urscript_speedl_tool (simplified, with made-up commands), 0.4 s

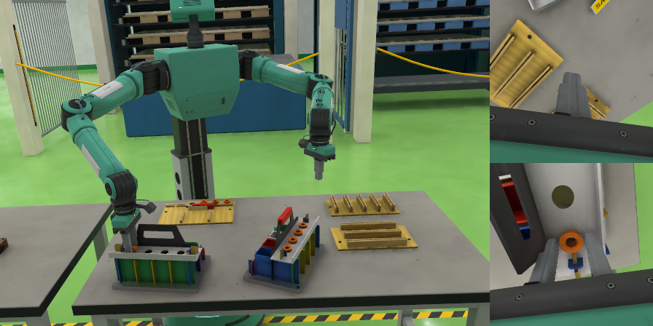R -391 693 1189, 0 100 1, -14 1 -99, 34. L 233 585 1430, -2 100 0, -55 -1 83, 0. Base. Camera 815, -2 34 94, 100 5 0

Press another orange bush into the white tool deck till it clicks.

right: speedl(in_tool([0.001, -0.009, -0.171, 0.00, 0.00, 0.00]), a=5)
right: rq_move(175)
left: speedl(in_tool([0.000, 0.000, 0.000, 0.00, 0.00, 0.00]), a=5)
left: rq_move(255)
set_base([0.000, 0.000, 0.000])
